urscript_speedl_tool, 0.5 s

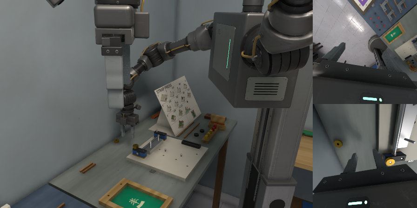R -139 618 1157, 0 100 0, 91 0 -41, 46. L -55 116 379, 0 100 0, -2 0 100, 110. Base. Camera 703, 1 36 93, 100 -2 0

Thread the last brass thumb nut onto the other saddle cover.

speedl(in_tool([0.074, -0.091, 0.052, 0.01, -0.02, -0.71]), a=5) # right
rq_move(34) # right
speedl(in_tool([0.000, 0.000, 0.000, 0.00, 0.00, 0.00]), a=5) # left
rq_move(0) # left
set_base([0.000, 0.000, 0.000])
